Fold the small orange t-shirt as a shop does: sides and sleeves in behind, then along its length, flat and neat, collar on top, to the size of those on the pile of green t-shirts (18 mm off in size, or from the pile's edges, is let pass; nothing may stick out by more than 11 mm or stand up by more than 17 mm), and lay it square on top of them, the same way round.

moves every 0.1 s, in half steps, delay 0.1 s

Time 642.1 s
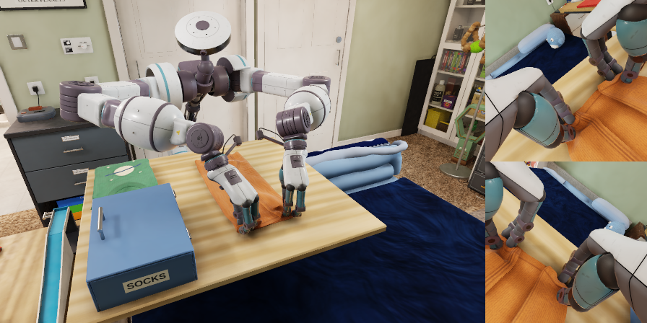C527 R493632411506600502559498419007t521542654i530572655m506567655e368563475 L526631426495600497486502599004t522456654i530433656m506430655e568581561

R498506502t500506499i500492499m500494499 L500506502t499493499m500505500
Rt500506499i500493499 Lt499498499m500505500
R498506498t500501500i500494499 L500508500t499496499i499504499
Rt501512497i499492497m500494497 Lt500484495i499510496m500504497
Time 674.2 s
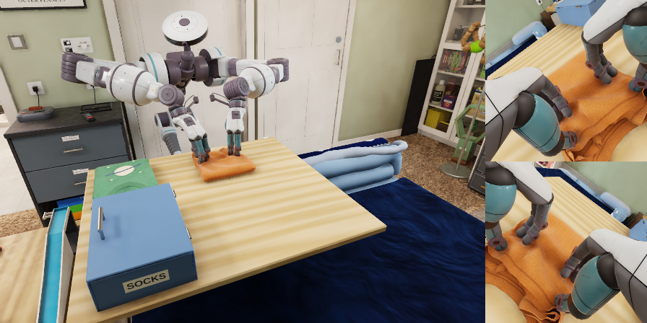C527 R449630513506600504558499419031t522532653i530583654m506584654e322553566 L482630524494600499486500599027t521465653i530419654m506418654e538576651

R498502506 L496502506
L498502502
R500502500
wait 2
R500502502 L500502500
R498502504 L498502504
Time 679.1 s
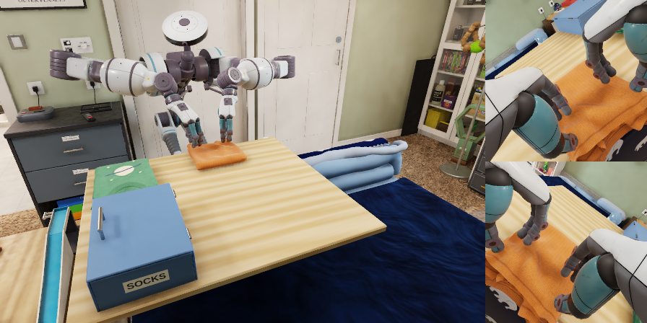C527 R441623534509600500558495419035t521530654i530586655m505586655e306551574 L473623546494600494487505599036t521470653i530414654m506414654e548574664

R491494520488502491500t500490500i500510500m500510500 L495494520484498497500t500511500i500490500m500490500
R489492524482502489500t500489500i500511500m500511500 L495494526480498497500t500511500i500489500m500489500
R489494526481502487500t500489500i500511500m500511500 L495496528476498497500t500511500i500489500m500489500
R487496527479502485500t500488500i500511500m500511500 L493498530474498495500t500511500i500489500m500489500
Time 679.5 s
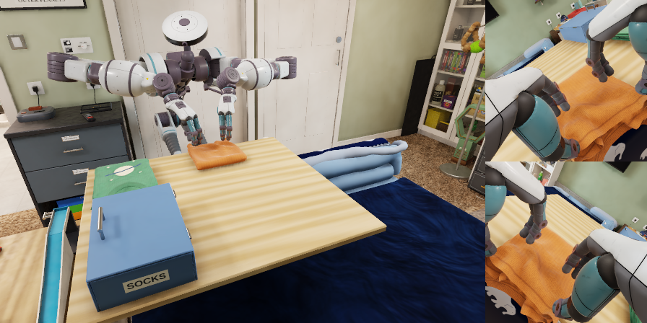C527 R439622538515598490557483419055t521521654i530596655m505596655e301554576 L472622549496598483486517598059t521481653i530402654m506402654e551576668

R487498527477502485500t500488500i500511500m500511500 L493500530474498495500t500510500i500491500m500491500e519522531
R487500527477502483500 L493500530472496497500e517526529
R489502528477502483500m500504499 L493502530472496497500
R487508527475502483500 L493508530470498495500
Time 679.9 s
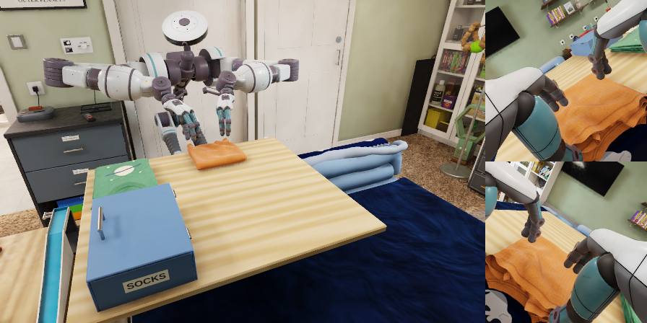C527 R437621543526593474552464423083t521507654i530610655m505610655e294561578 L471621554499593463485536592083t521494653i530390654m506390654e555581675

R487510527473502483500 L491508528468498493500
R487514527473504485500 L491514530468496493500e505556520
R487516527471504485500 L491516528468496493500e503558518
R489520526471504483500 L491520526466496492500e501564518
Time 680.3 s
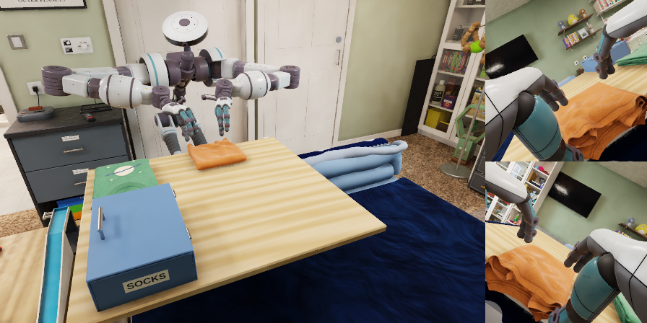C527 R435622548536582456545444431085t521505654i530611655m505611654e289569580 L469622560504582443485557581084t521494653i530390654m506390654e557592680

R489526520471504483500 L493526522466496492500
R491524514471502483500 L497524514468496493500
R494526508473502483500 L500528510468498493500
R496526504473502483500 L500526506468498493500e491564516
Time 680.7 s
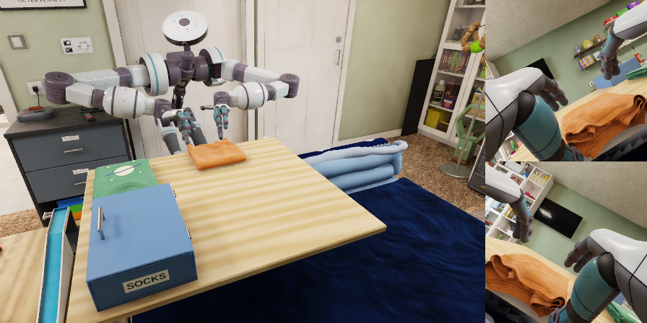C527 R433625552544566439535425444085t521505654i530611655m505611654e289577579 L468625564510566426487575565084t521494653i530390654m506390654e557606684

R498530502473502485500 L502528502468498493500e489558514
R498534500473502485500 L504532500470498493500e487558513
R498536498475502485500 L504534500470498493500e485558513
R498536496475502487500e549518470 L504536498470498495500e484556509
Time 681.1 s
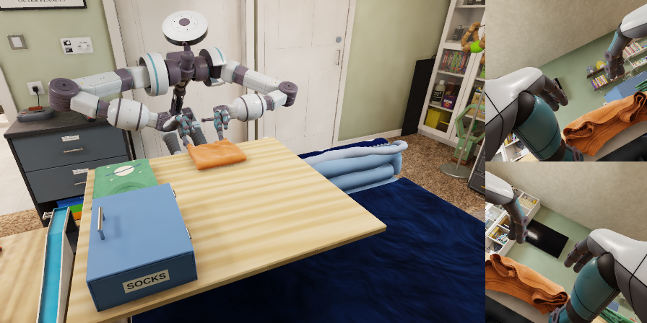C527 R432629552551547428524412460085t521505654i530611655m505611654e294584576 L468629565513547413490588546084t521495653i530390654m506390654e555618687

R498532496477502487500e560506467 L504534498472498495500e484550507
R500530498479502487500e559504469 L504532498476498495500e484540501
R500528498482502489500e549512474 L502528498480498495500
R500520496488502493500 L500520498486500495500
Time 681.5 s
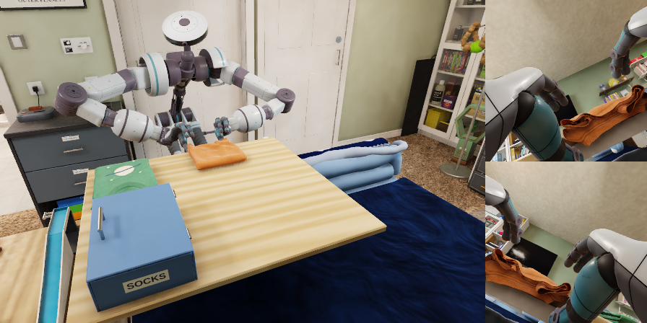C527 R432634552554528421514404476085t521505654i530611655m505611654e305587570 L469635564516528405494596528084t521495653i530390654m506390654e552629689

R500512496492500498500 L500512498492500498500
L502504500496500500500
L500502500
hold
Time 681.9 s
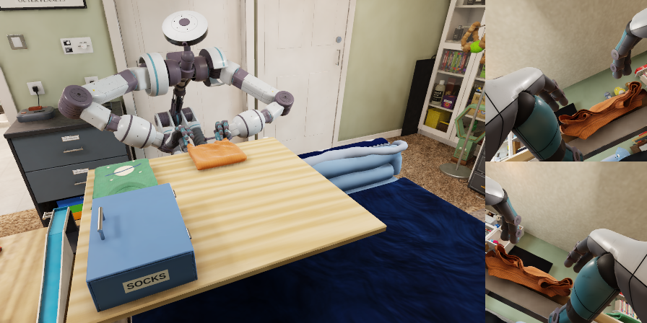C527 R432637551555521419511402482085t521505654i530611655m505611654e309589568 L469637564516521404495598520084t521495653i530390654m506390654e550632689

R500502500
hold
hold
R502498496500502498500 L502500496
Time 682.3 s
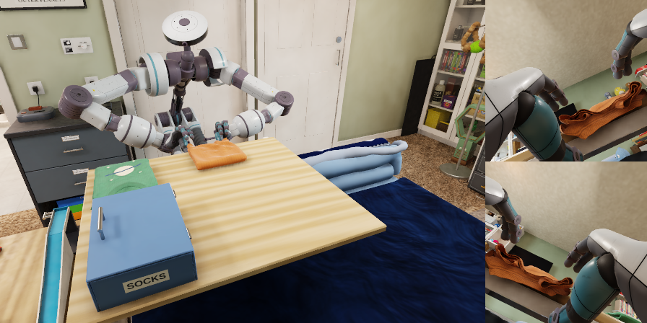C527 R432637551555521419511402482085t521505654i530611655m505611654e309589568 L469637564516521404495598520084t521495653i530390654m506390654e550632689

R506498490 L506498490
R509498484 L509496482
R509496480 L509494478
R509492478 L507494480
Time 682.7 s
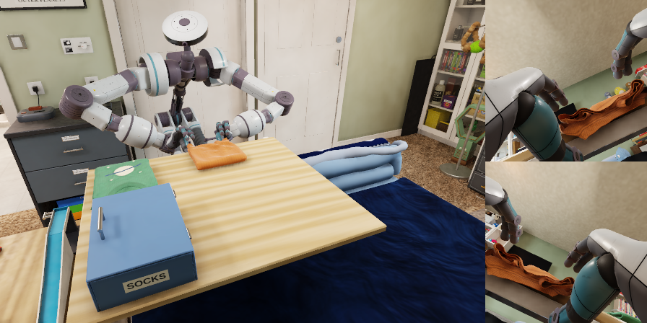C527 R433637549554521419510402482085t521505654i530611655m505611654e310589567 L470637561516521404495598520084t521495653i530390654m506390654e550632688

R511492480 L507492480
R511490482 L509490480e501488488
R509490482 L509488482e501486488
R505488484 L505488486e500490490
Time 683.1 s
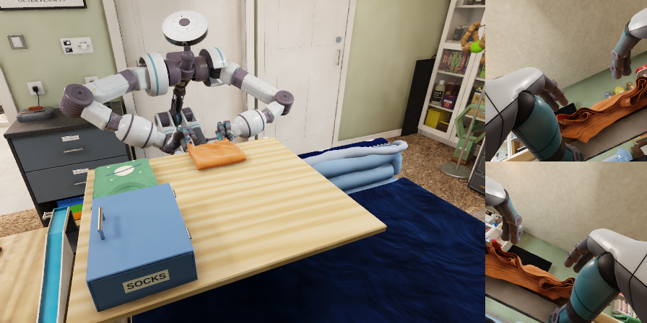C527 R435635545554521419510402482085t521505654i530611655m505611654e311588567 L472635557517521404495598520084t521495653i530390654m506390654e550630687

R504490490 L502490490
R502494494 L502496494
hold
hold
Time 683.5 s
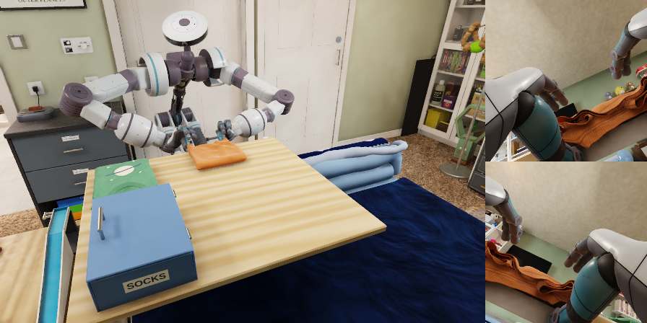C527 R436633542554521419510402482085t521505654i530611655m505611654e311586567 L473633555516521404495598521084t521494653i530390654m506390654e550629685

L500500500
Rt500499500m500498501 Lt500497500i500502500m500502500
R500500502t500503500i500496500m500495501 Lt500493500i500506500m500505500
Rt500507500i500493500m500491500 L500498500500498498500t500490500i500509500m500509500
R500498502502500502500t500510500i500490500m500490500 L498496500t500488500i500511500m500510500
R500496502t500509500i500489500m500489500 L498494502t500488500i500511500m500511500
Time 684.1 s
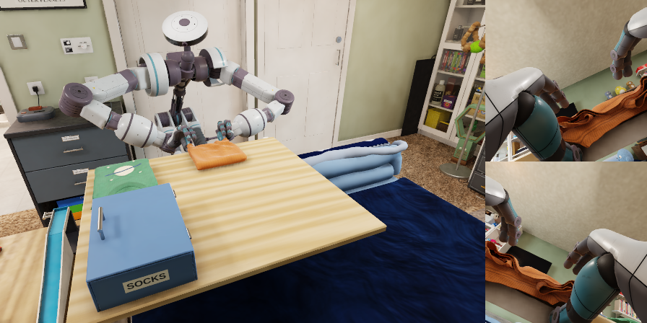C527 R436633543554521419510402482075t521509654i530605655m505604655e311587567 L473633556517521404496598521073t521490653i530397654m506396654e550629685

R498494504t500509500i500489500m500489500 L500494502500500500500t500488500i500510500m500511500
R498494506t500509500i500495500m500495500 L500494502t500490500i500505500m500505500
R498494506t500509500i500495500m500496500 L500494502t500497500i500504500m500504500
R500496504502500500500t500500499i500496499m500498499 L500494502500500500500t500497500i500502500
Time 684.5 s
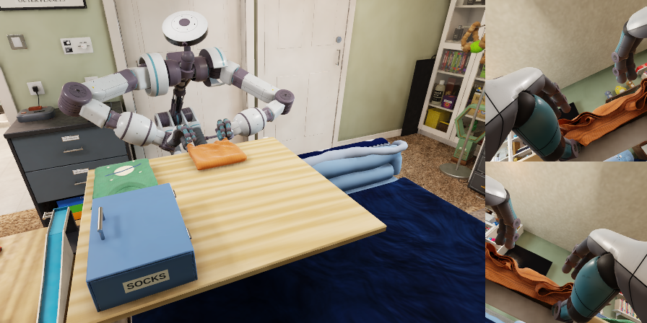C527 R436632544554522419511402481053t521520654i530594655m505593655e310586567 L472632556517522404496598521050t521478653i530408654m506407654e550629685

R500496502t501508498i500489498m500493498 L500494502t500501500i499500500m500500501
R500496500t500501500i500499500m500499500 L500496502502500500500t500495500i500503500m500501500
Rt500504500i500499500m500499500 L500498500t500499500i500501500
R500498498502500502500t499499501i500504501m500502501 Lt500498500
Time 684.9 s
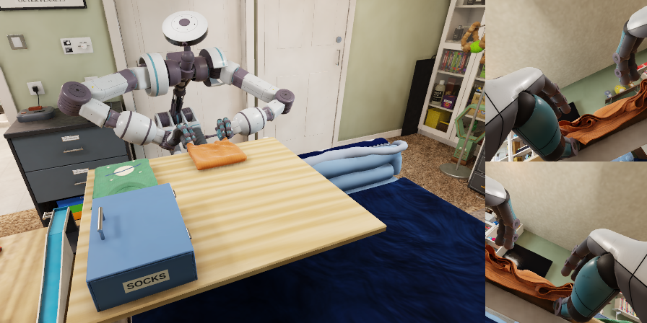C527 R436631544554523419511403480043t522525653i530588654m505589654e309585567 L472631557517523404495597522046t522476653i530410654m506409655e551628686

R500500498 L500500498t500499500i500499500
R500500498 L500500498502500500500i500499500
R502502498 L502500496
R502500496
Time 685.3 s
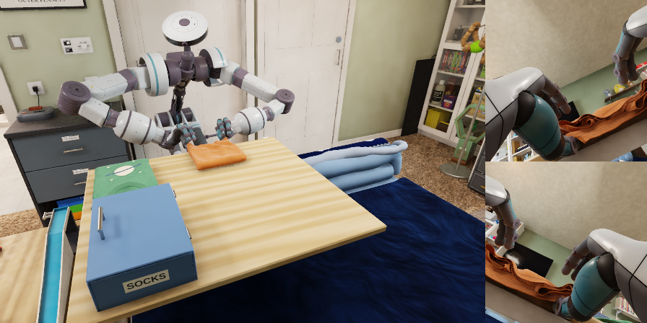C527 R436631544554524419512403479045t521525654i530591655m505590654e308585568 L472631556517524404495597523045t522475653i530410654m506409654e551628686

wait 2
Lt499499500
hold
R500500500502498500500t500504500i500498500m500498500 Lt499498500i500501500m500501500
R500500502t500507500i500495500m500495500 L500500498502502502500t499495500i500505500m500505500
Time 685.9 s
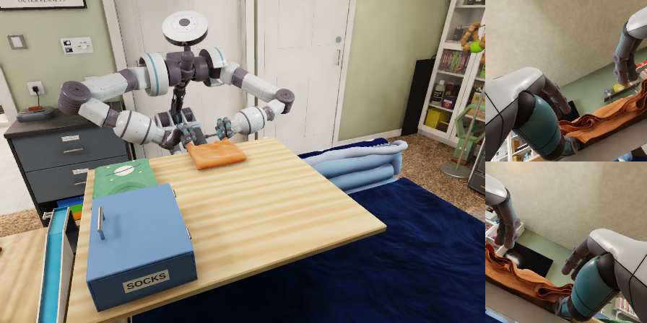C527 R436631543554524419512403479045t521525654i530591655m505590654e309585568 L472631556517524404495597523045t522475653i530410654m506409654e551628686

R498498504504498502500i500495500 L500500500504502502500
R498498502504500504500t500506500i500495500m500495500 L500498500504502502500t500494500i500505500m500505500e504488500
R498496500504500502500t500505500i500495500m500495500 L500496500504500502500t500494500i500505500m500505500
R500496500504500502500t500505500i500495500m500495500 L502494498504500500500t500495500i500505500m500505500
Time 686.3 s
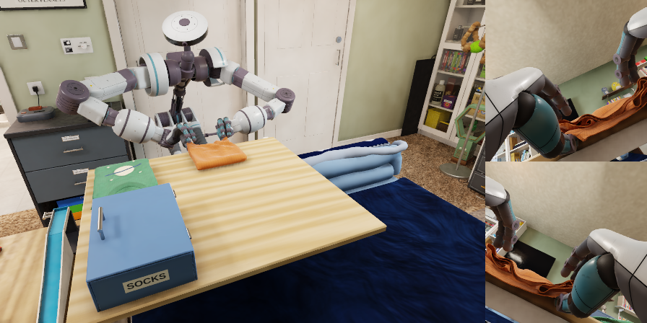C527 R436631544554527420514404477032t521532654i530585655m505584655e307584568 L472631556516527405494596526035t521471654i530415655m506415654e551627686

R500496498506500502500t500505500i500495500m500495500 L502494498504500500500t500494500i500505500m500505500
R502494498506500502500t500505500i500495500m500495500 L502494498504500502500t500494499i500505500m500505500
R502494498504500502500t500505500i500494500m500495500 L502496496504500502500t500493499i500505500m500505500
R500496498504500502500t500506500i500494500m500495500 L502496494504500500500t500493499i500505500m500505500
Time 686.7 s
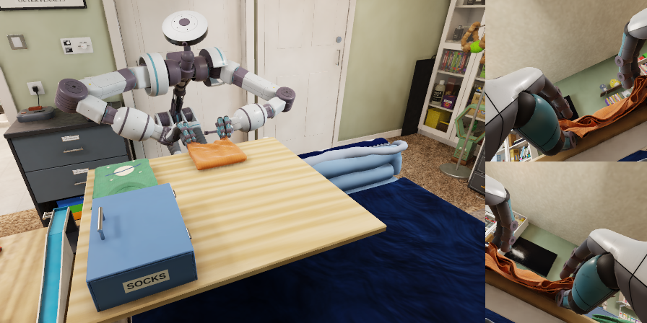C527 R436630544554530421515405474019t522538654i530578655m505578655e306583569 L472630556515530406493595529025t522467654i530422655m506421654e552625686

R500498496504500502500t500506500i500494500m500495500 L502496494504500500500i500505500m500505500
R502498496504500504500t500506500i500494500m500495500 L502496494504500500500t500493499i500505500m500505500
R502498496504500504500t500506500i500494500m500495500 L504496492504500500500t500492499i500505500m500505500
R500498496504500502500t500506500i500494500m500494500 L504498492504500500500t500491499i500505500m500505500
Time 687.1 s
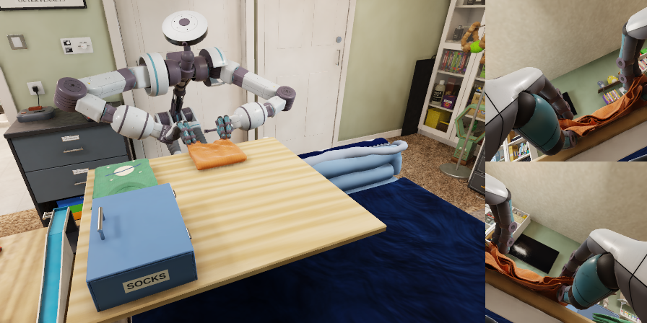C527 R436630543553534422518406471006t522545654i530571655m505572655e305581570 L472630556515534407492594533019t522467654i530428655m506428655e552624686

R500500496504500502500t499507499i500493499m500494499 L504500492504500500500i500505500m500505500
R502502496504500502500t499504499i500492499m500493500 Lt499490499i500506500m500505500
R502504498504500502500i500496499m500493499 L504502492502500500500t499489499i500506500m500505500
R500504498m501493499 Li500506499m500505500
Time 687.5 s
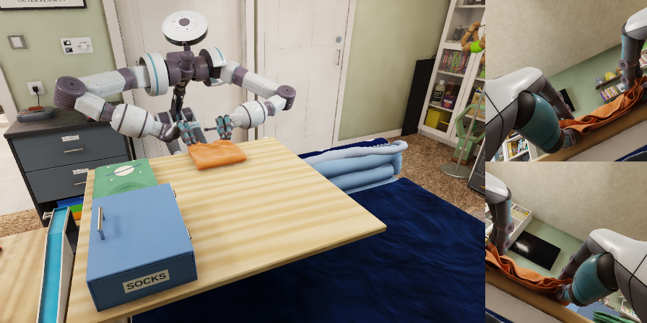C527 R436630542552537423519407468003t522544655i530568656m505567656e304580570 L472630556515537408492593536011t522465655i530434655m506434655e553622686

Rt501519495i499489496m501495497 Lt499488499i500505499m500505500
Rt502529490i499482493m501493495 Lt499487498
Rt503537485i499477490m501490493 Lt499485498
Rm501489494 Lt500484497
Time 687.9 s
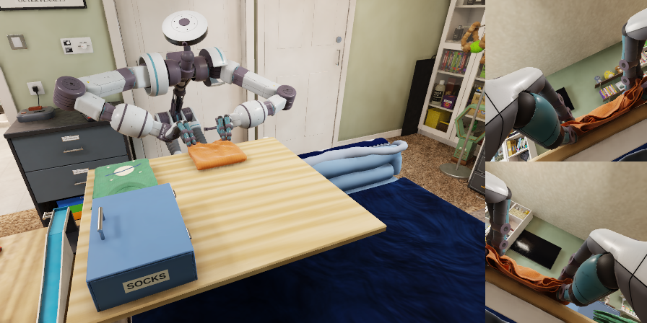C527 R436630542552537423519407468001t522545655i530567656m506566655e304580570 L472630556515538409491592537004t522463656i530438655m506439655e553622686

Lt499484497
R500502500 Lt499482497
hold
Lt501477494i499509497m500504498
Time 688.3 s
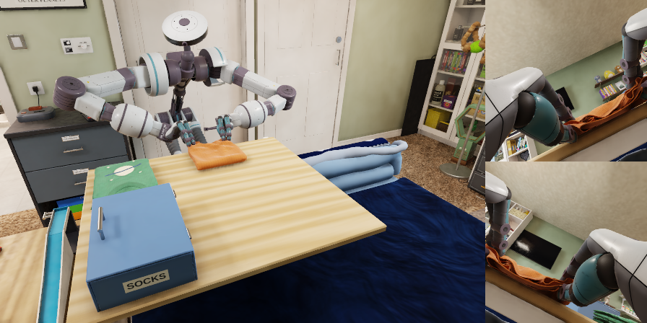C527 R436630543552537423519407468001t521545655i526567656m506566655e304580570 L472630556515539409491592538003t522461656i530437655m506439655e553622686

Lt502466489i499516494m500507496
Lt503458484i499521491m501510495
hold
R500502496 Lm501507496
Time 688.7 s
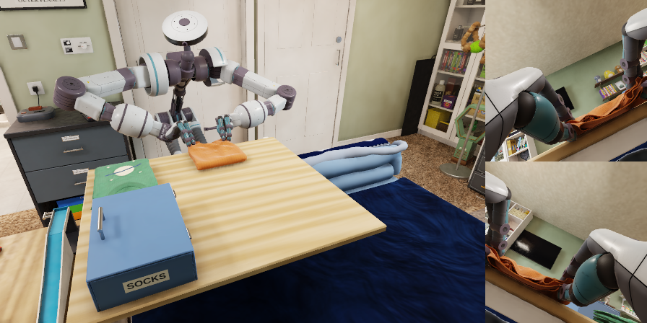C527 R436630543552537423519407468001t521545655i526567656m506566655e304580570 L472630556515539409491592538000t522460656i529438655m506442654e553622686

R502504496
hold
hold
hold
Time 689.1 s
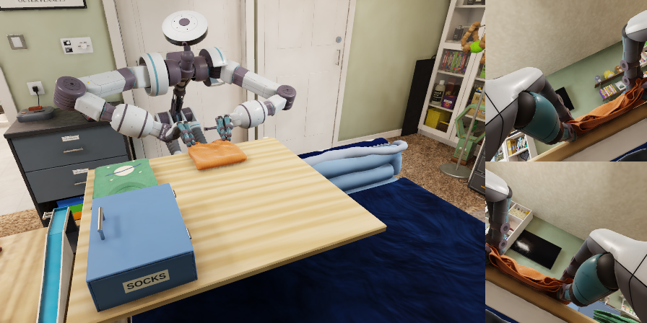C527 R436630542552537423519407468001t521545655i526567656m506566655e304580570 L472630556515539409491592538000t522460656i528438655m506442654e553622686

L504500494
R500500500 L502500500e502496500
R498492502 L500494502i500521491
R498484502 L500484502
R500476502 L498476502t503462486i500519492
R500476500 L498474504t502470489i499515494m500504497
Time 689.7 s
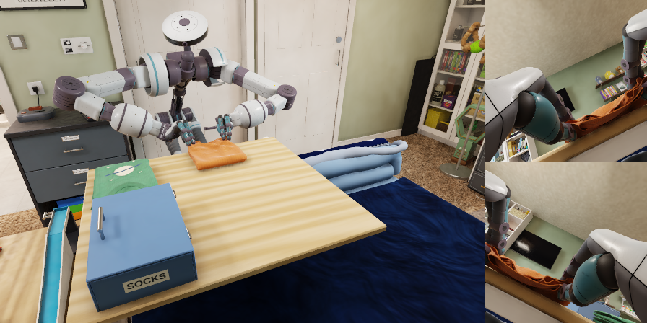C527 R436629543552537423519407468001t521545655i526567656m506566655e303580571 L472629556515538409491593537000t522459656i530438655m506441654e553621686

R500484500 L500484502t501475492i500511496m500502498
hold
Lm501503499
hold
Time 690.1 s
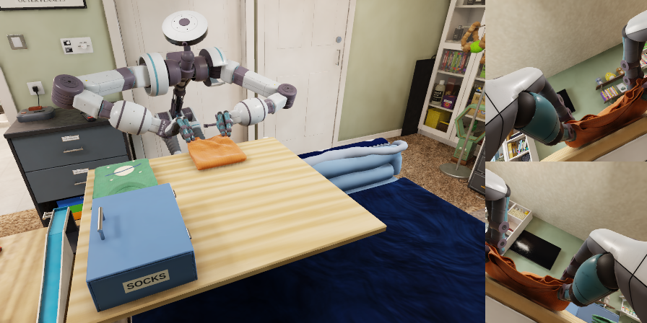C527 R436626543552537423519407468001t521545655i526567656m506566655e302578571 L472625557515537408492593536000t521459656i530437655m505441653e554620686

hold
hold
R500498500
R500498502
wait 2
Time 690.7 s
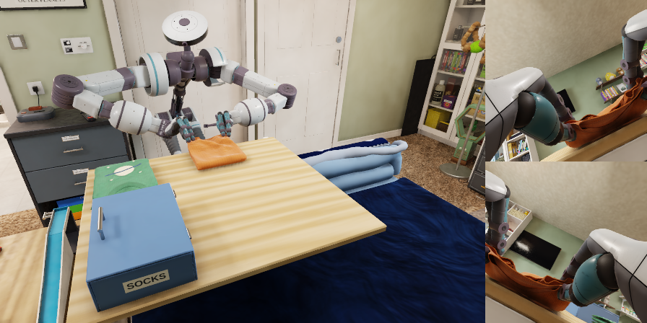C527 R436625543552537423519407468001t521545655i526567656m506566655e301578571 L472625557515537408492593536000t522459656i530437655m506441654e554620686

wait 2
R500492498504500502500 L500492498504500500500
R500484496508500502500 L500484498508500502500e506476494
R500472494514500505500 L502472496514500505500t501474492i499512495e508462490
R500466492518500507500 L502464492520500507500t501475493i499511496e510454490
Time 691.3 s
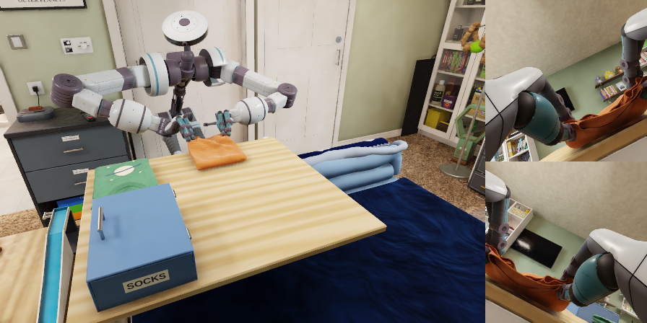C527 R436624542552540424520408465001t521545655i526567656m506565655e300577572 L472624556515540409491592539000t522459656i530437655m506441654e554618685

R505456488522500509500 L505456488522500509500t501474492i499512496e509444486
R505454486524500511500 L507454486524500509500t502471491i500513495m500504498e509438486
R505454484524500509500 L507454486526500509500t502468489i500516493m500505497e509434486
R505454484524500509500 L507452484524500509500t503466488i499518493m501506497e505434484
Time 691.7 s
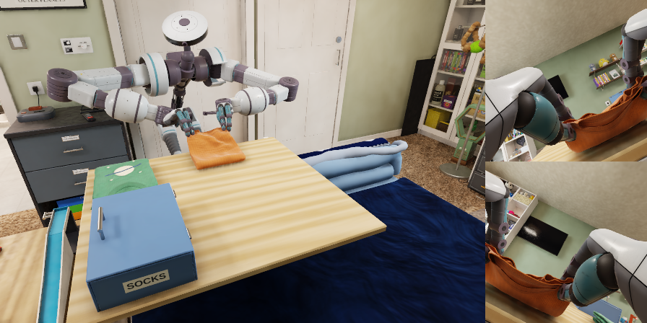C527 R437616540549554431526416452001t521545655i526567655m506565655e295571576 L473616554512553416486584552000t521458656i530436655m506441654e556607683

R507454482522500509500 L507454482522500509500t503464486i497520491m501507496e501440484
R507454480520500509500 L507456480522500507500t503461485i497522491m501508496e501440486
R509454476520500509500 L509456476522500507500e501438486
R509456474520500509500 L511456474520500507500e499438486
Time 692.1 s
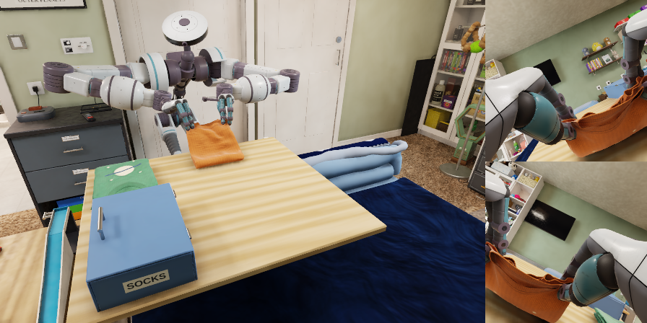C527 R438608537545567441531426440001t521545655i526567655m506565655e292563579 L475607551508567426480574565000t522457655i534437655m506441654e557594680

R509458472520500507500 L513456473520500509500e495442486
R511456472520500507500 L513456471520500509500e493442486
R511458472520500507500 L511460470520500507500
R511464474518500507500 L511464472518500507500
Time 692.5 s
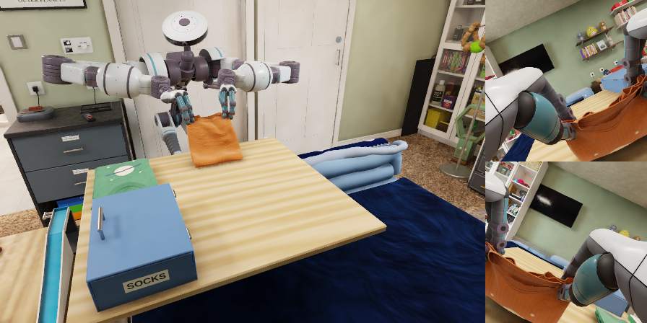C527 R440599532541577452535438430001t521545655i526567655m506565655e293555580 L477599545504577437476562575000t522457656i533438655m506441654e556582676

R507472478512500507500 L509472478514500505500
R505482486508500504500 L507482486508500502500
R502492494 L502492494504500502500t503464487i496519492
R502496498 Lt502471490i496514494m501505497
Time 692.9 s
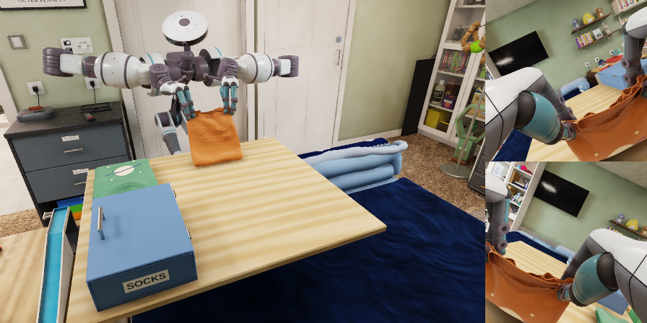C527 R441593528538583460537447424001t521545655i526567655m506565655e296549581 L479593541501583445474553581000t522457656i533438655m506441654e554575674

Lt502477493i497511496m500503499
Lt502477493
hold
hold
hold
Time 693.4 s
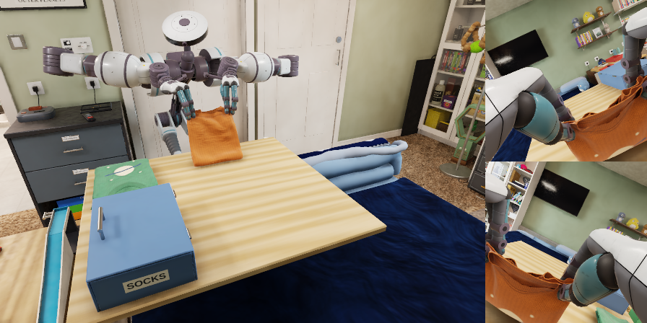C527 R442593527538584460537447424001t521545655i526567655m506565655e296548581 L479593541501584445474553581000t520458655i529437655m505440654e554575673

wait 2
R498494500502500500500 L500494500502500500500
R500488498506500502500 L500488500504500502500
R500478498510500504500 L500478498510500504500
R500472498514500505500 L502472498514500505500e492464494
R500466498516500507500 L504466498516500505500t503475492i500513495e488456491
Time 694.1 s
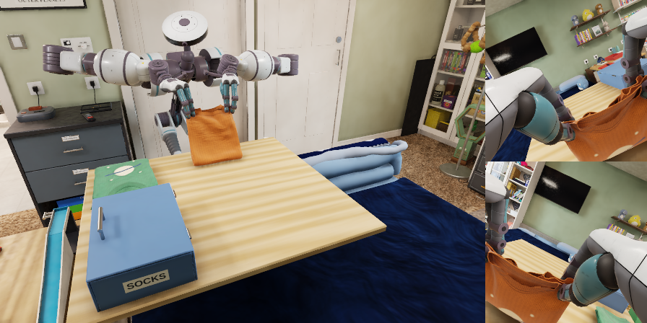C527 R442591527536586463538450422001t521545655i526567655m506565655e296546581 L479591541499586448473550583000t520458655i529437655m505440654e553572673

R500464496518500509500 L502462498518498507500t503472491i500514494m501505497e488456491
R502460498518500509500 L502460496520498509500t504469490i499516494m501506497e486456489
R500462498520500507500 L502462496520500507500t504466488i498517493m501507496
R500462496520500507500 L500462498518500507500t503469489i498515494m501506497
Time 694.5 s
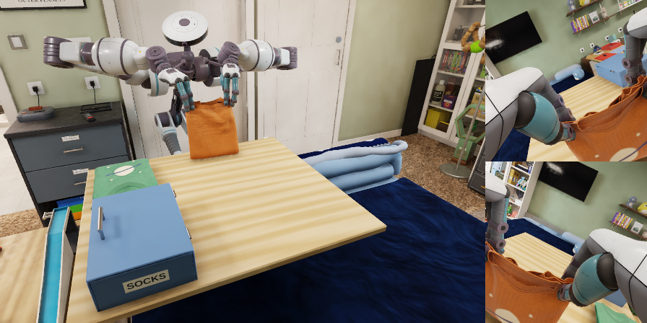C527 R442584527531591474540462417000t521545655i526567655m506565655e299539583 L479584541495591460470537588000t520458656i531438655m505441654e551564671

R500464500518498509500 L498466502518498507500t503471490i499515494m501505497
R498464508516498507500 L498464508518498507500t503477493i500511496m501503498
R493464516516500507500 L493464516516500507500
R489468524516500507500 L489466526514500507500
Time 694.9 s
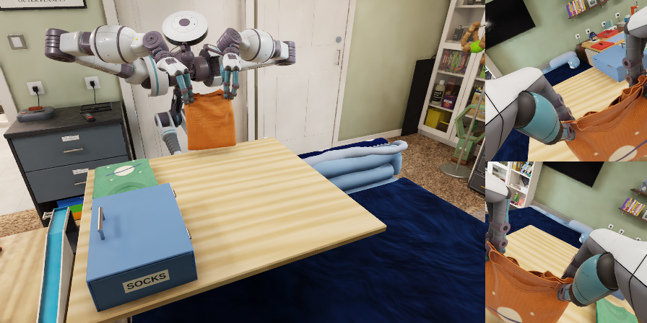C527 R441576528527595487543476413000t521545655i526567655m506565654e301532585 L479576542491595472468524592000t520457655i530437655m505440654e548557668

R489470530514498507500 L489470532514498505500e492470502
R487476531514498507500 L488476534514498505500e494472504
R487480531512500507500 L486480533514500505500t503476492i498513495m501505498e498480506
R486486535510500504500 L486486535512500505500t502477493i498512495m501504498e500484508
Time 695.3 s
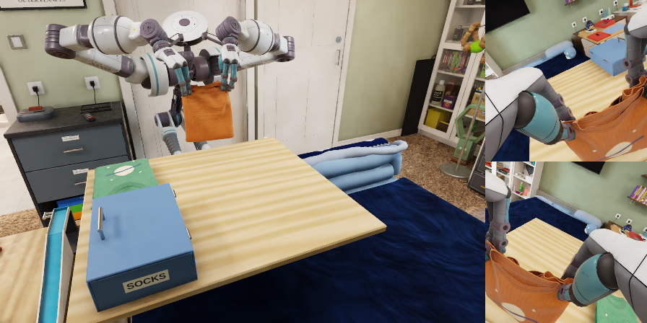C527 R439570534523597497544487411000t521545655i526567655m506565654e301529587 L476570548487597481466514593000t520457655i531437655m505440654e546552669

R486490537508500502500 L486490537508500502500
R484490537506500502500 L486490537506500502500
R486490535506498502500 L484490535506500502500t503477493
R489498528 L489496528
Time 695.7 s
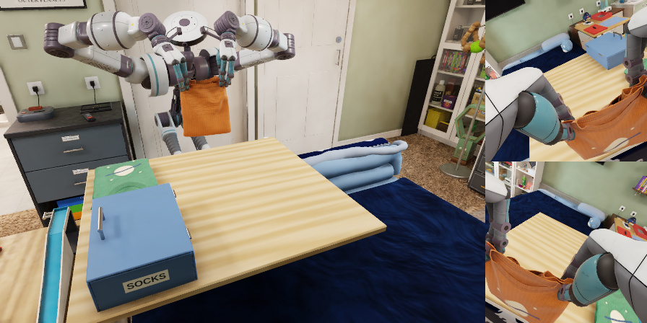C527 R436567542521598503544493411000t521545655i526567655m506565654e299528589 L473568556484598487466507594000t520457655i529436655m506439654e547549671

R493500518504500502500 L493500518504500502500
L498502508
hold
hold
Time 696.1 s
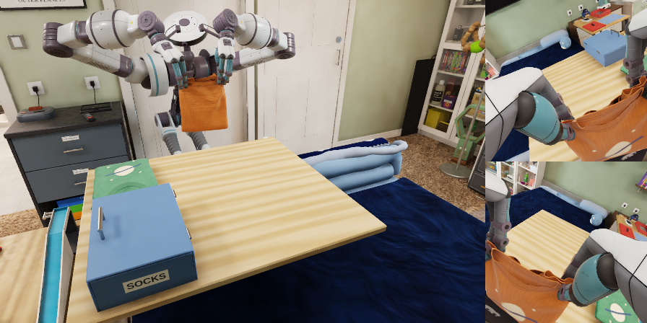C527 R434567547520598505545496411000t521545655i526567655m506565654e297528590 L471567561483598489466504594000t520457655i529436655m506439654e547549672

hold
hold
hold
hold
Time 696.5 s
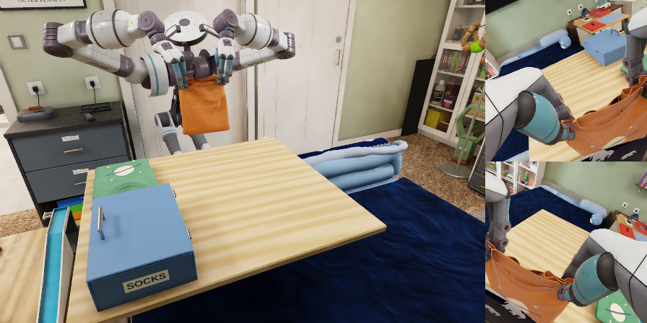C527 R434567546519598505545496411000t521545655i526567655m506565654e298528590 L471567561483598489466504594000t520457655i529436655m506439654e547549672

hold
B500496500
B501489500
B502483500
